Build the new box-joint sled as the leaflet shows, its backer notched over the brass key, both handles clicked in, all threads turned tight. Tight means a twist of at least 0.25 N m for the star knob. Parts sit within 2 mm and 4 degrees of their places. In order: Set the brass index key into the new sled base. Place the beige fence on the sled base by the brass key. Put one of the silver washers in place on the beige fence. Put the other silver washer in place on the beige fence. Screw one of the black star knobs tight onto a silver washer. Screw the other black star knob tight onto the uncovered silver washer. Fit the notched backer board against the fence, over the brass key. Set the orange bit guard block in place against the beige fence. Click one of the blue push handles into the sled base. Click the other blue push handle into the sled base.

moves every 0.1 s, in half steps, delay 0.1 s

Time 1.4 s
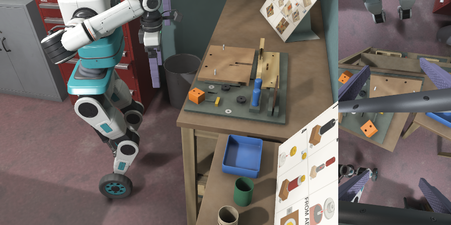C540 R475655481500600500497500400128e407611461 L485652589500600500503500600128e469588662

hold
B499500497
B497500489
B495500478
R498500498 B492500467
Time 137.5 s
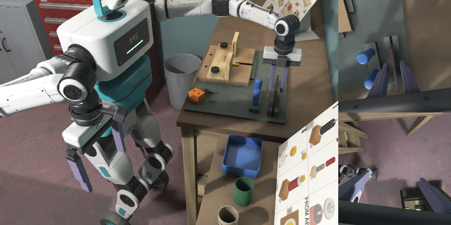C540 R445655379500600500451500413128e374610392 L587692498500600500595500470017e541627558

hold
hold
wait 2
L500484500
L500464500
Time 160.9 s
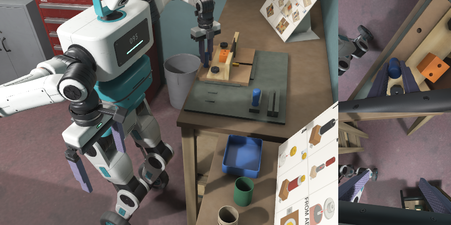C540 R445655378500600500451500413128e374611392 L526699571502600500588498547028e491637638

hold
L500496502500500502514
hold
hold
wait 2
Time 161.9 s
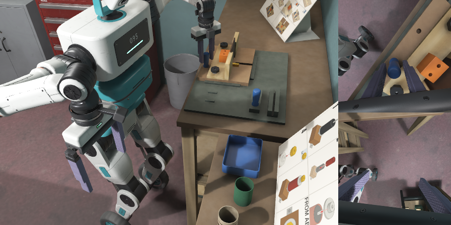C540 R445655379500600500451500413128e374610392 L526699571501600500588499547042e491637638

L501466496
L507448484500498500500
L518438466500496502500
L537446434500494502500
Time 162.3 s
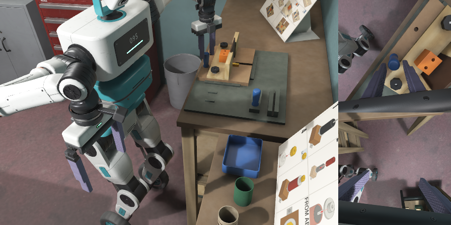C540 R445655379500600500451500413128e374610392 L527690568501600500588499548042e494636637

L552462409500490500500
L556474396500490500500
L558480394500490500500
L560486393498488500500e580460406
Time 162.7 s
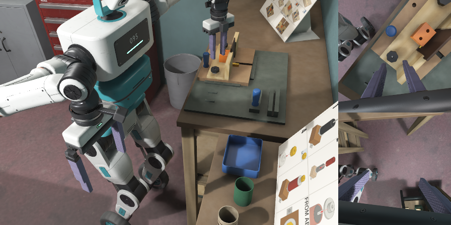C540 R445655379500600500451500413128e374610392 L538682549500600500584500554042e516627623

L560492393498488500500e568466404
L559496391500490498500e559470400
L561500391500490498500
L561502393498490498500
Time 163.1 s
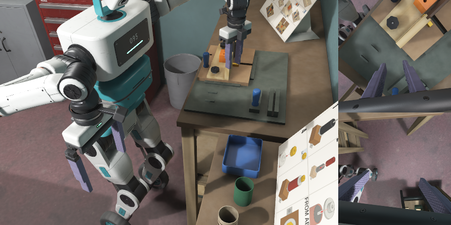C540 R445655379500600500451500413128e374610392 L551680525500600501579500561042e532619600

L561502393498490498500
L560504395500490498500
L555506402500490498500e513496394
L539516434
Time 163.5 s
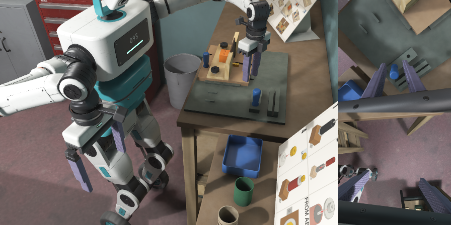C540 R445655379500600500451500413128e374610392 L563681502499600501574500567042e540618575

L523522469497496496500
L511516494
L504506499
hold
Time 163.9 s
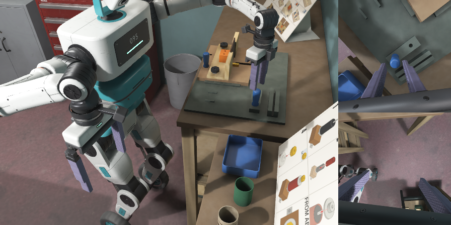C540 R445655379500600500451500413128e374611392 L568684495500600500572500569042e541619565

hold
L502516502
L504532501
L504544501
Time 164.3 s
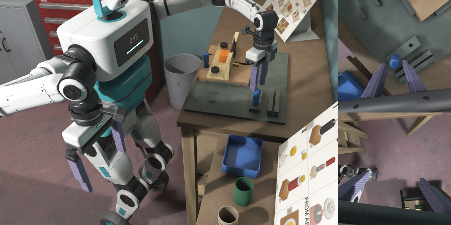C540 R445655379500600500451500413128e374610392 L568686495500600500572500569042e541619565

L502546500
L500544500
L500538500
L500524500
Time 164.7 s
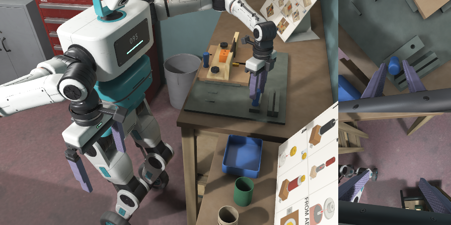C540 R445655379500600500451500413128e374611392 L568696495500600500572500569042e541624565

L500514500
hold
hold
L500500500500502500460
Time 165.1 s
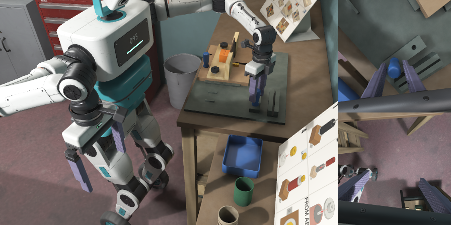C540 R445655379500600500451500413128e374611392 L568698495500600500572500569042e541626565

L500500500500502500460
L500500500500500500460
hold
L500500500500500500464
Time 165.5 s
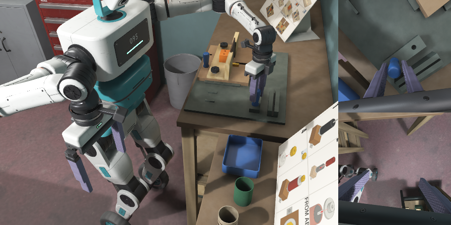C540 R445655379500600500451500413128e374611392 L568698495500600500573500569029e541626565

hold
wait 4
L500476500e498482500
L498448502e498468498
L497420507
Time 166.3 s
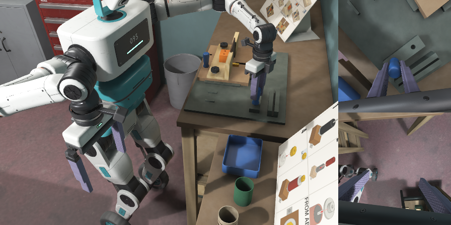C540 R445655379500600500451500413128e374611392 L568695495500600500573500569028e541624565

L494408513
L489414530
L485430550
L476452569
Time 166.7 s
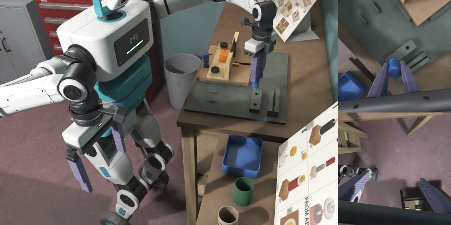C540 R445655378500600500451500413128e374610392 L566677500501600500573500568028e540617569

L471472587e483488584
L466488602502500502500
L462496611
L462500613
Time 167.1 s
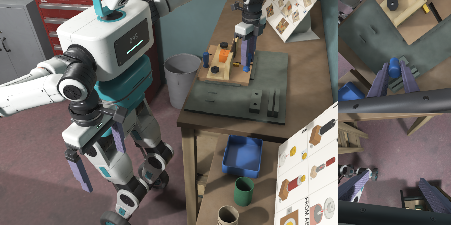C540 R445655379500600500451500413128e374610392 L560671520501600500573500568028e536614587

L462500615
L462500615502500500500
L462502615
L462506613
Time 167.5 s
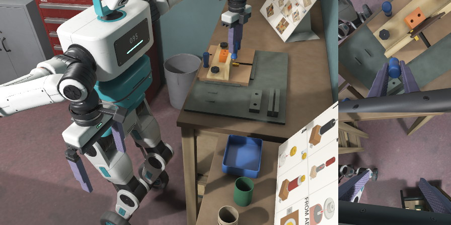C540 R445655379500600500451500413128e374611392 L552671545502600500573499569028e526620611

L462512613
L464522611
L467532606
L466544602
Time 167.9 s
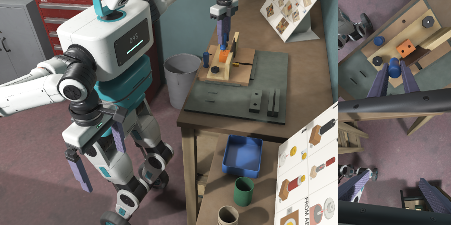C540 R445655379500600500451500413128e374611392 L543675569502600500573499568028e508629629

L466554600e399554545
L467560598e393546538
L472560589e394516530
L479550563502500500500e420498519
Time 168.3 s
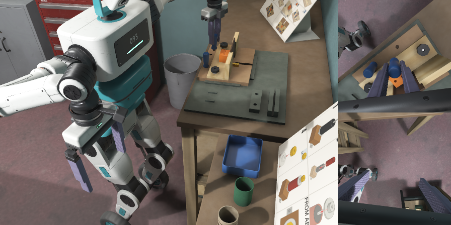C540 R445655379500600500451500413128e374611392 L536687591501600500573499569028e486640639

L490538532
L498522513
hold
hold
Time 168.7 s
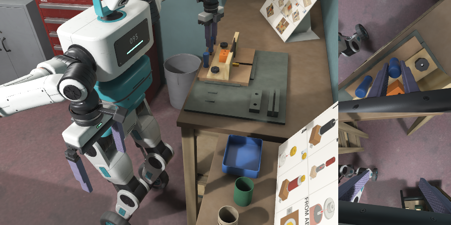C540 R445655378500600500451500413128e374611392 L534694597501600500573499568028e474640642

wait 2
L500504498
L500506498
L500508498
L500510500
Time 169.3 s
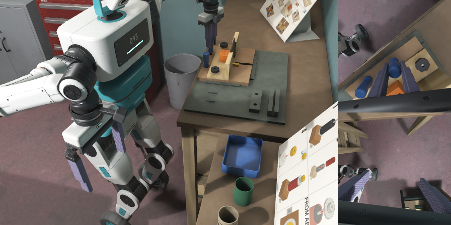C540 R445655379500600500451500413128e374611392 L534694597501600500573499568028e474640642

L500510500
L500510500
L500508500
L500504500
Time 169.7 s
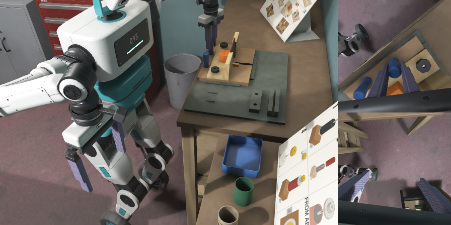C540 R445655379500600500451500413128e374611392 L534697597501600500573499568028e474639642

hold
hold
L500502500
L500504500
L500510500
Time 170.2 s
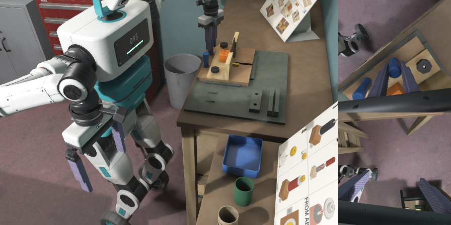C540 R445655379500600500451500413128e374611392 L534698597501600500573499568028e474639642

L500512500
L500514500
L500518500
L500522500500500500500
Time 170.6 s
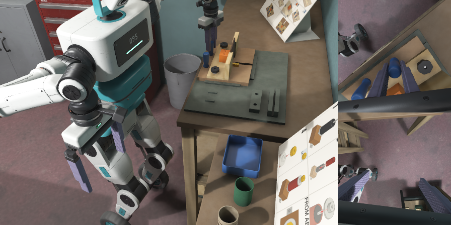C540 R445655378500600500451500413128e374610392 L534699597502600501573498568028e474639642

L500522500
hold
hold
hold
L498516500
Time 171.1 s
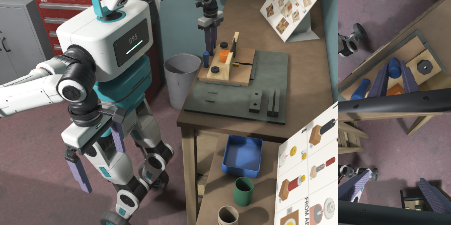C540 R444656378500600500451500413128e374611392 L534699597503600501573497569028e473639642

L498514500
L498508500
L498502500
L498500500
L500496500
hold
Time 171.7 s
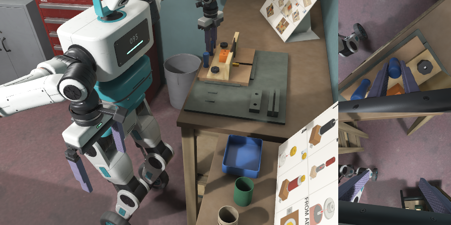C540 R445655378500600500451500413128e374611392 L534699597503600501573498569028e473639642

hold
L500496500498500500514
hold
hold
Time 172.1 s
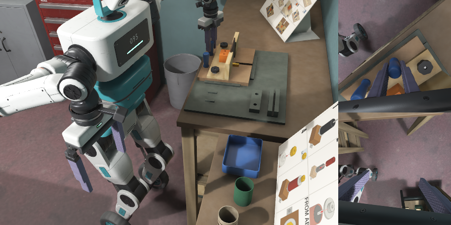C540 R445655378500600500451500413128e374610392 L534699597502600501573498569028e473639642

hold
hold
hold
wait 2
L498490500
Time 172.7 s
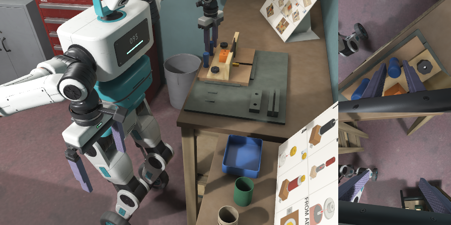C540 R445655379500600500451500413128e374611392 L534699597502600500573498569042e473639642

L500474500
L502452498e514506497
L503434495500500502512e522496498
L510426486e534472498
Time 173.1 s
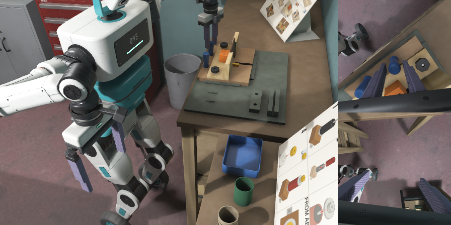C540 R445655379500600500451500413128e374611392 L534693597502600500573498569042e474639642

L518424476500500500530e548460493
L526424465e568472485
L531426460500500500513
L526440465
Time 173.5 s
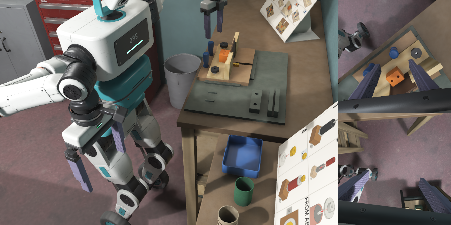C540 R445655379500600500451500413128e374610392 L538676592502600500573498569072e485633640

L522454474
Re500500500 L517462481500500500505e539482482
Re502500500 L513470483e526476487
L510480486e516482489
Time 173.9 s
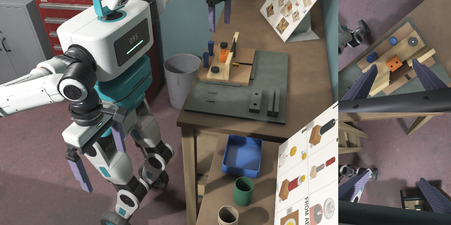C540 R445655379500600500451500413128e374610392 L543664586502600500573498569090e497631636

L507490493500500500500e509488492
hold
L500500500
hold
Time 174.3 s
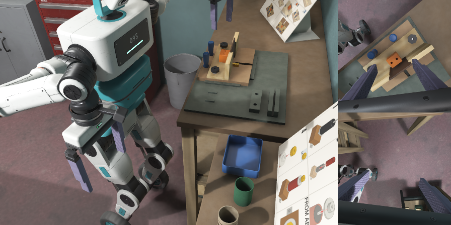C540 R445655379500600500451500413128e374611392 L544662584501600500573499569090e499628634

hold
hold
hold
hold
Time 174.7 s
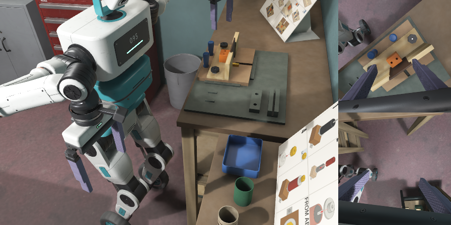C540 R445655379500600500451500413128e374611392 L544662584502600500573499569090e499628634

hold
hold
hold
hold
